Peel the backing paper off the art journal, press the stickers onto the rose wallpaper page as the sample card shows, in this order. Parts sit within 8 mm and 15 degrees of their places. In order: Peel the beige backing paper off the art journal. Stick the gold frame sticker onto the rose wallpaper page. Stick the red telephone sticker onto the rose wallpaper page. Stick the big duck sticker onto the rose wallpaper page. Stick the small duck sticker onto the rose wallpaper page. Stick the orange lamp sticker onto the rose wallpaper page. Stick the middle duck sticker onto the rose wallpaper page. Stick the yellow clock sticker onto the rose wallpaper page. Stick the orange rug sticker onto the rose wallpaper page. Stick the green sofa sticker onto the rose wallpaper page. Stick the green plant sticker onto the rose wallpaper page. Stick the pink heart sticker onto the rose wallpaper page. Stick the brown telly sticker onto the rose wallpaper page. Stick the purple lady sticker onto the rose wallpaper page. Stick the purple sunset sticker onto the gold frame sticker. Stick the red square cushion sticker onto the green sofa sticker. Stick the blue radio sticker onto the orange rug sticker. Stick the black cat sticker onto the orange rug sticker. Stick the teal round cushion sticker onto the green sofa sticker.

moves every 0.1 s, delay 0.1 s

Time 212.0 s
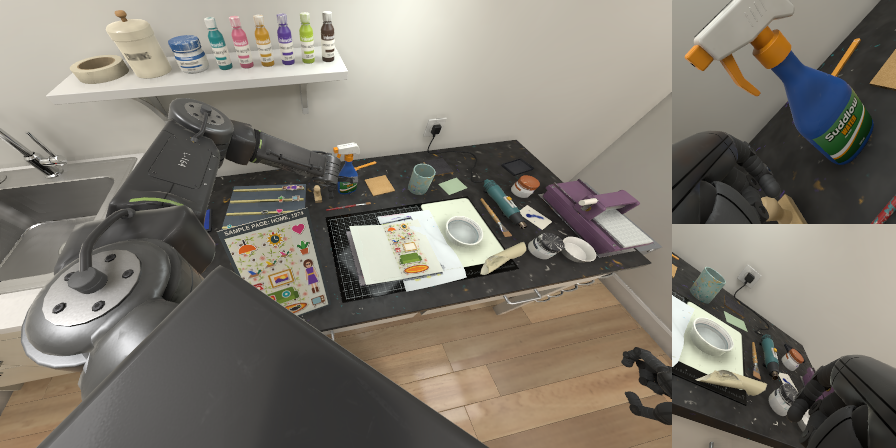C555 R623616250507596529524470592022t514515590i514563592m506537562r492534555l482533550e584582143 L496644388500600500505500400022t513485591i514436591m505463562r492466556l482467550e444558336 E531554

B518539562
B515533552
B512524540
B508515525
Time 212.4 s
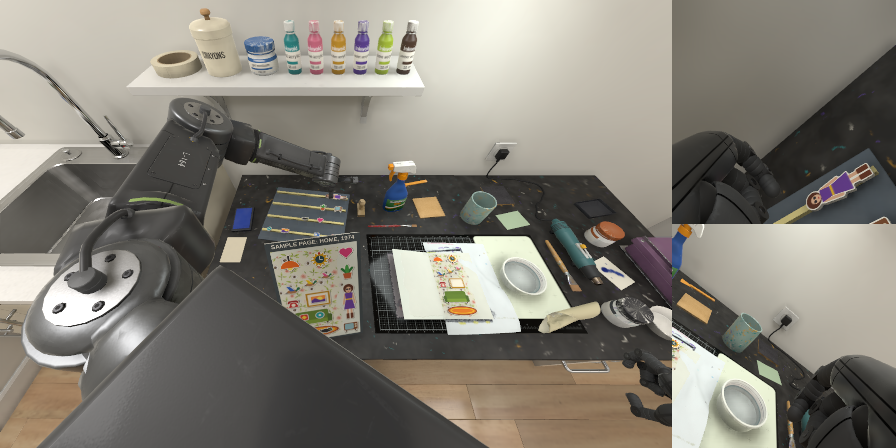C555 R623616250508596528524471592022t514515590i514563592m506537562r492534555l482533550e585582144 L496644387500600499505499400022t513485591i514436591m505463562r492466556l482467550e443557335 E531554

hold
hold
hold
hold
